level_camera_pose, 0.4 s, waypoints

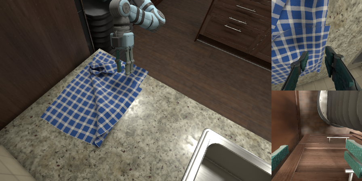R -544 790 1010, 0 100 0, 82 0 -57, 120. L -33 504 427, 6 85 -52, 85 -32 -42, 40. Camera 1527, 3 85 53, 100 -3 0
R364698502500600500582500443120 L492626357506585448585468458040

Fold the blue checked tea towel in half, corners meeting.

L498629352523575438596474505040
